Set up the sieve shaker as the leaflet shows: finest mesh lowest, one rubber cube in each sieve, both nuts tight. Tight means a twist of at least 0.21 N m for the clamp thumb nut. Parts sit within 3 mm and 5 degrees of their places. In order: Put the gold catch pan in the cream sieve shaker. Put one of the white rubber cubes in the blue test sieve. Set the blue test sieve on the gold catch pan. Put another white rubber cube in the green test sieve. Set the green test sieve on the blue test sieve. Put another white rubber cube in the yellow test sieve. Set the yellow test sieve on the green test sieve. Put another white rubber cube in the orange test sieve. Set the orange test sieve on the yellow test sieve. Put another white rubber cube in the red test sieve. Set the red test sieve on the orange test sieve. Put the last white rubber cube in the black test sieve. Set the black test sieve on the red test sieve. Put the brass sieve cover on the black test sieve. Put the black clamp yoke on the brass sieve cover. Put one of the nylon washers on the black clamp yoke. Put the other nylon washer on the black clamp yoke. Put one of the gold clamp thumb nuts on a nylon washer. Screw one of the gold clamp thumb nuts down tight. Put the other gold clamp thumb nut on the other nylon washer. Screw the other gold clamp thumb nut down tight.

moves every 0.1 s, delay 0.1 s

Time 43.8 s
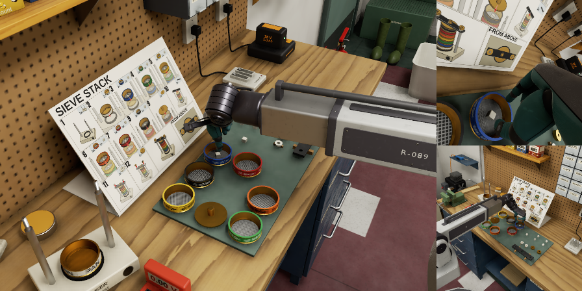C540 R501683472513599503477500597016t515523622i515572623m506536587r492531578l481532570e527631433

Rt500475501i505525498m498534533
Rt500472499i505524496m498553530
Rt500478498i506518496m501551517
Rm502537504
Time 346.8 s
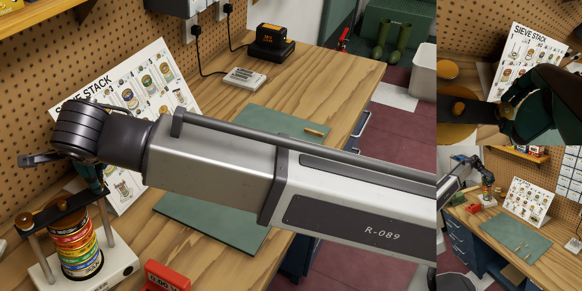C540 R444640391500600500480500598021t511529621i524564622m506565622r492528565l483531557e477595360

R501500502500507500500
R501500502500505500500
R501500502500504500500t511529488
R501500502500504500500
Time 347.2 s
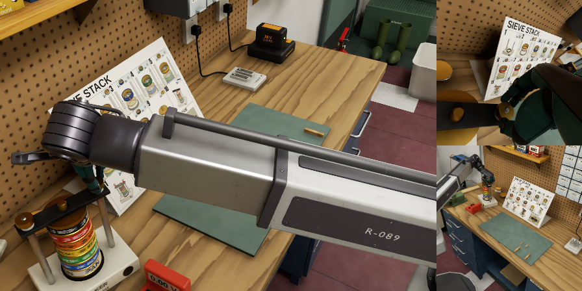C540 R444640391499600500488500599021t510529621i524564622m507565622r492529564l483531557e476595359

R501500502500504499500t512529487m498485494
R501500502500504499500
R501500502500504500500t513529487
R500500502500504500500
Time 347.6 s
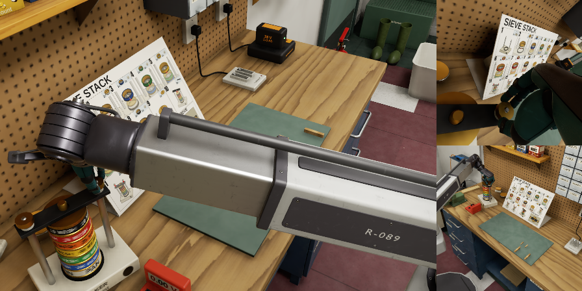C540 R444640391500600500493500600021t512528621i524564622m505564622r492529564l483531557e474595359

R500500501500499500500
hold
hold
R500500502
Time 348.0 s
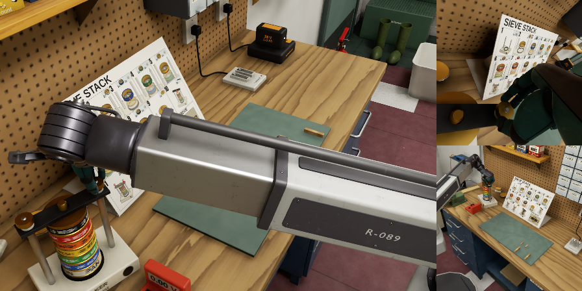C540 R444640391500600500491500600021t514529622i524564622m505565622r492529564l483531557e475595359

hold
R500500502500502500500
R500500502500506500500
R500500502500509500500
R500500502500510500500
R500500502500509500500
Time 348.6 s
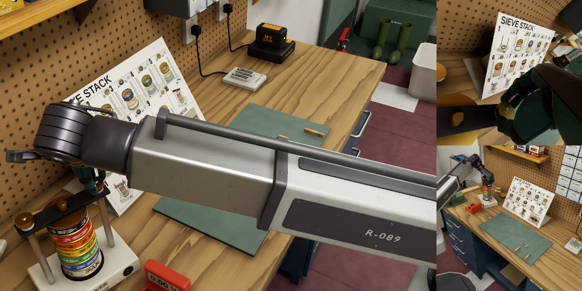C540 R444640391499600501499499600021t514529622i524564622m505565622r492529564l483531557e472595359

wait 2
Rt508525490i498489497m500488495
Rt504511497i499495499m500495498r500500499
Rt500499500i500501500m500501500r501500500
Rr499500500
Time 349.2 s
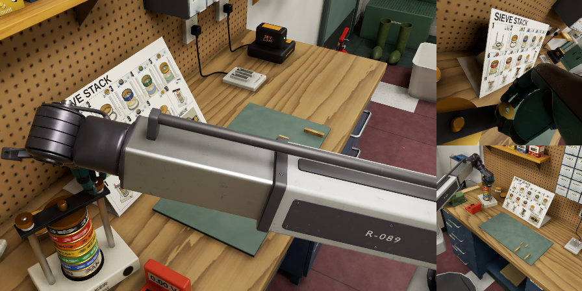C540 R444640391499600501505499600022t514528622i524564622m505565623r492529564l483531557e471595359

Rt501500500i500501500m500501500r499500500
Rt501500500i500501500m500501500
Rt501499500i500502500m500502500r500500499
Rt501494499i500507500m500506500r500500502l500500502
Rt502495499i500507500m501505500r500501507l500500505
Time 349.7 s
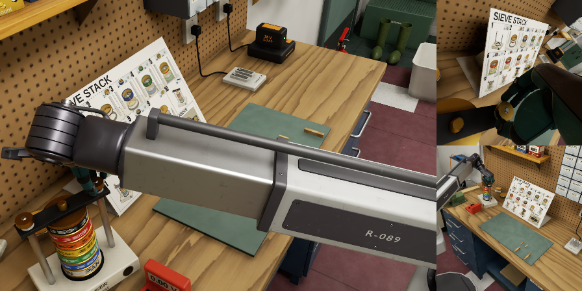C540 R444640391499600501506499600028t514525622i524567622m505568623r492529565l483530557e471595359

Rt501497500m501504500r499501505l500501510
R500499501i499503500m501502500r499501503l500501508
R500490501t500497500i499505500m500505500r499502506
R501478501499500499500t500499500i500502500m500502500r500500505
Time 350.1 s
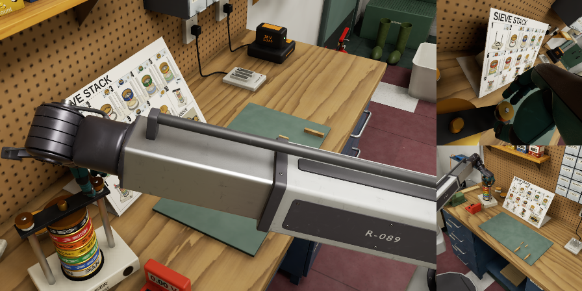C540 R444640391500600501506499600038t515521622i524574622m506573623r492530572l482531565e471594359

R508467499499498499500t500496500i500504500m500505500r500501504l500501502
R518460496499494499500t500494500i500506500m500507500r500501503l500501502
R527460492500490500500t500491500i500509500m500509500l500501504
R533463490500488500500
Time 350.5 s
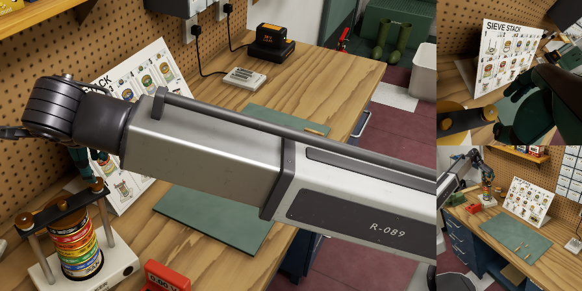C540 R447628390501600500502500600047t515517622i524578623m506578623r491531577l482532567e474584358

R530471491500489500500
R524478494500492500500
R513488497500496499500
hold
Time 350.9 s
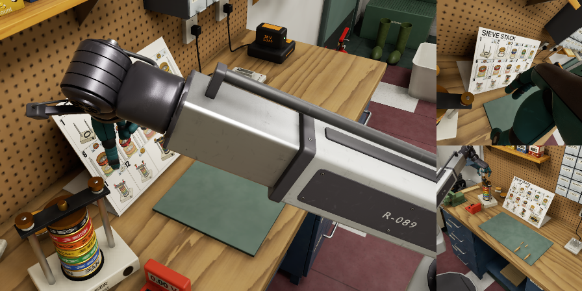C540 R460614385500600500486500599060t515510622i524585623m506585623r491532579l482532570e491574355

hold
R500501502499500500500
R500500502
hold
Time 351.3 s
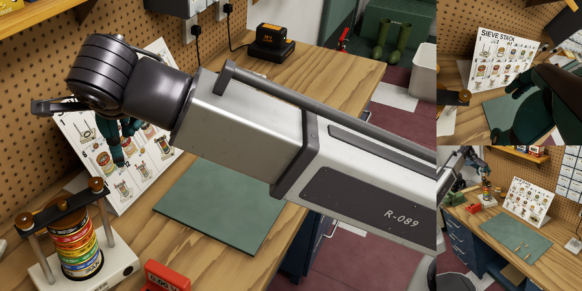C540 R461614385501600500485500599060t515510622i524585623m506585623r491532579l482532570e491573355

hold
hold
hold
hold
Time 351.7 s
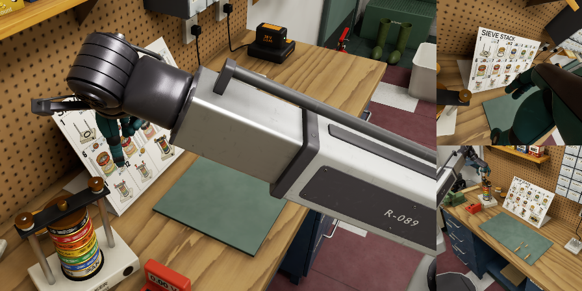C540 R461614385501600500485501599060t515510622i524585623m506585623r491532579l482532570e491573355

hold
hold
hold
hold
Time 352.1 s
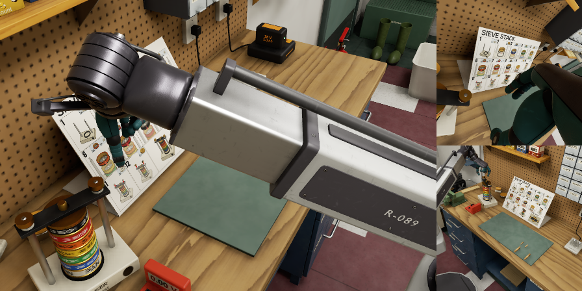C540 R461614385501600500485500599060t515510622i524585623m506585623r491532579l482532570e491573355

done
